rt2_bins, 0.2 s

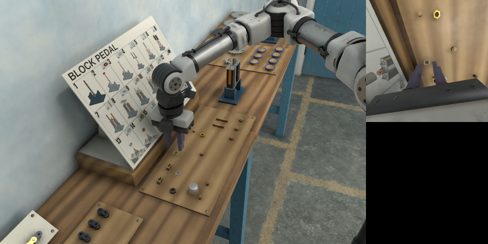R 715 45 37, 1 -1 -100, -100 -2 -1, 28. Camera 354 624 643, 39 -69 -61, -89 -45 -7

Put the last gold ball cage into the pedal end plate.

0 128 128 118 128 128 128 190
